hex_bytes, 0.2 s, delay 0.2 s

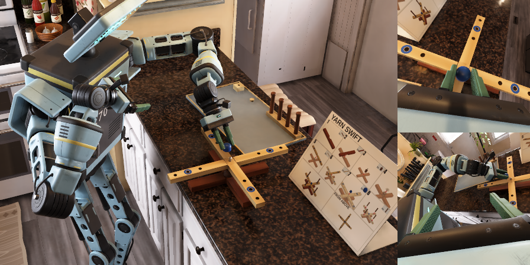R -199 799 1338, 51 40 76, 65 39 -65, 110. L 111 1061 1423, 38 71 -59, -85 2 -52, 31. Base. Camera 1209, 0 58 82, 100 -1 0

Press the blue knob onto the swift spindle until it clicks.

8008008008008008000007E8809876800800800FFF800800800
